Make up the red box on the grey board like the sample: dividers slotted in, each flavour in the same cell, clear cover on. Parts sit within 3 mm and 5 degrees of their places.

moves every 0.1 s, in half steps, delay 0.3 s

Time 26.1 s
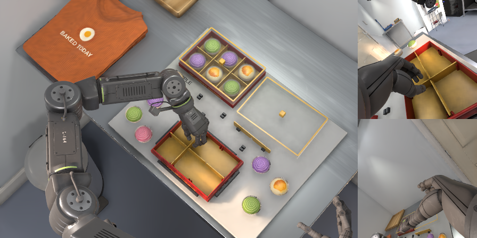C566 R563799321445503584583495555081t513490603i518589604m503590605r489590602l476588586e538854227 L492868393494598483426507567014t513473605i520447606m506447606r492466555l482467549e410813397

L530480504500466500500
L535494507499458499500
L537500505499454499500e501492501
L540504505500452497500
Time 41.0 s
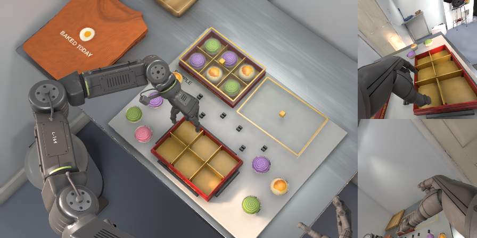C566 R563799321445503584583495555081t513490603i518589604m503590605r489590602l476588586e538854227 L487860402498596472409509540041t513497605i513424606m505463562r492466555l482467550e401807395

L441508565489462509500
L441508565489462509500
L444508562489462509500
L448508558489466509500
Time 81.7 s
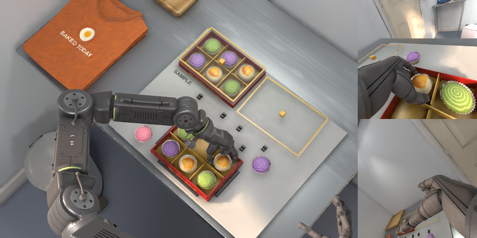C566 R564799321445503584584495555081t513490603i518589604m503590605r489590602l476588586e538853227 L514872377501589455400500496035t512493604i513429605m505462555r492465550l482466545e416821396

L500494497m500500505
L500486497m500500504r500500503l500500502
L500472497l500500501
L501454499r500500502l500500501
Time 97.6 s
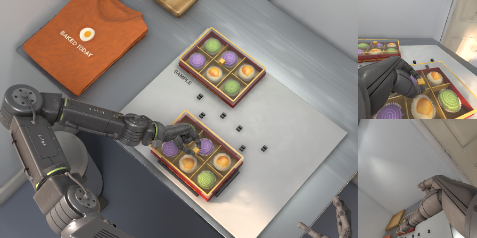C566 R563799321445503584583495555081t513490603i518589604m503590605r489590602l476588586e538853227 L494863383555569452434500425005t513473604i513449605m505463552r491465547l482465543e387801389

Lt501500500i500501500
L499504499t500501500i500499500
Lt500502500i500499500
Lt500502500i500498500
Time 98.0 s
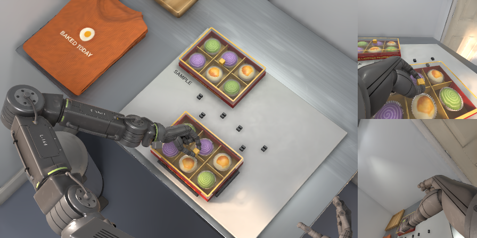C566 R563799321445503584584495555081t513490603i518589604m503590605r489590602l476588586e538853227 L494865383555569452434500425005t513473604i513448605m505463552r491465547l482465543e388802390

Lt500503500i500497500
Lt500506500i500494500m500501504r500500502l500501503
Li500494500m500501505r500501503
Lt500504500m500500505r500501506l501502505
Lt500501500i500499500m500500505l500500503
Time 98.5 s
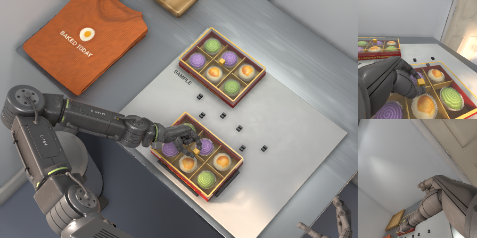C566 R563799321445503584583495555081t513490603i518589604m503590605r489590602l476588586e538853227 L494865383555569452434500425010t513476604i513446605m505463552r491465547l482465543e388802390

L499494496t500506500i500495500m500500505l500500502
L499486496t500511500i499489500r500500502l500500501
L497470497l501500501
L494456500r500500502l501500501
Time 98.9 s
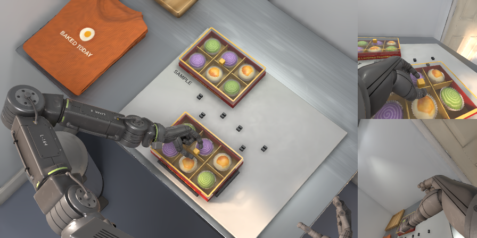C566 R563799321445503584584495555081t513490603i518589604m503590605r489590602l476588586e538853227 L494865383554569452434500425017t513481604i513440605m505463558r491466552l482467547e388802390

L483436506
L470420513499500499500l500500501
L453406521496500496500
L442396527494500494500
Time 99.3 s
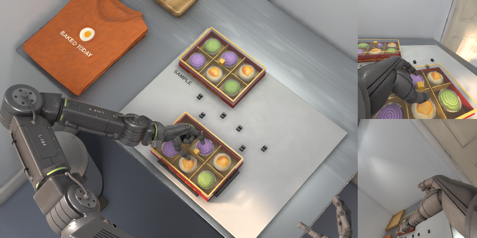C566 R563799321445503584583495555081t513490603i518589604m503590605r489590602l476588586e538853227 L494861383555569452434500425032t513491604i512430605m505463562r491466554l482467549e387800389

L438398529496500493500
L445404524497500494500l501501500
L459424519
L470446513497502497500
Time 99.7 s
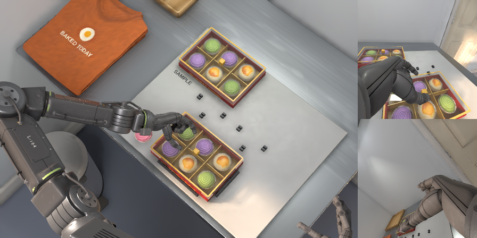C566 R563799321445503584583495555081t513490603i518589604m503590605r489590602l476588586e538853227 L487847387556567451434500425033t513492604i512429605m505463562r491466555l482467550e381785384

L482470507
L489486503
hold
hold
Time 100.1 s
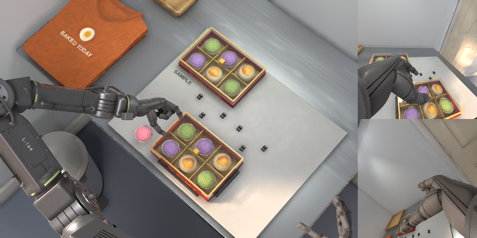C566 R564799321445503584584495555081t513490603i518589604m503590605r489590602l476588586e538853227 L479833391557565450434500425033t513492604i512429605m505463562r491466555l482467550e383761375

hold
hold
hold
hold
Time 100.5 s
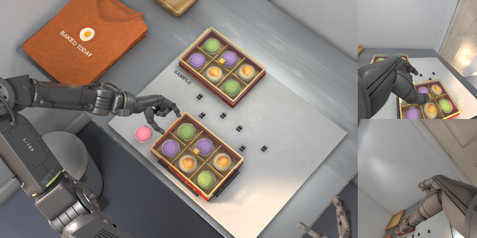C566 R563799321445503584584495555081t513490603i518589604m503590605r489590602l476588586e538853227 L478832391557565450434500425033t513492604i512429605m505463562r491466555l482467550e385757374

hold
hold
hold
hold
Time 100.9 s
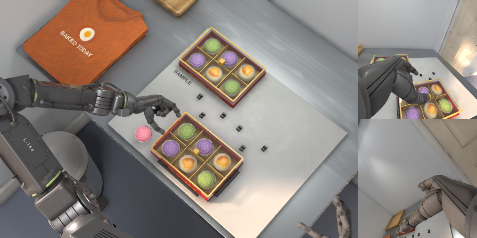C566 R563799321445503584584495555081t513490603i518589604m503590605r489590602l476588586e538853227 L478832391557565450434500425033t513492604i512429605m505463562r491466555l482467550e384757374

hold
hold
hold
hold
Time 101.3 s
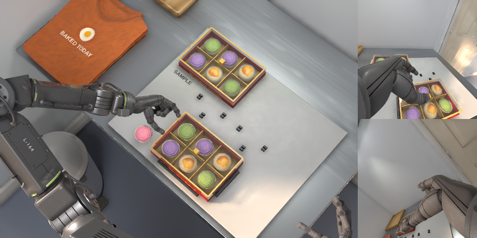C566 R563799321445503584583495555081t513490603i518589604m503590605r489590602l476588586e538853227 L478832391557565450434500425033t513492604i512429605m505463562r491466555l482467550e384757374

done
